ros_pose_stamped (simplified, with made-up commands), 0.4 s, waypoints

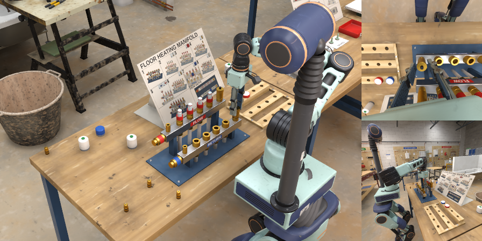R 352 -134 147, 0 1 -100, -26 97 1, 38. Base. Camera -569 1048 1253, 57 -54 -62, -69 -72 0
pose: {position: {x: 0.3522, y: -0.1336, z: 0.1471}, orientation: {x: -0.129, y: 0.992, z: 0.007, w: 0.001}}
gripper: {position: 0.0382}
base: {forward: 0.0000, left: 0.0000, turn_left: 0.000}

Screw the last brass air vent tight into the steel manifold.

pose: {position: {x: 0.3519, y: -0.1338, z: 0.1471}, orientation: {x: -0.329, y: 0.944, z: 0.006, w: 0.002}}
gripper: {position: 0.0003}
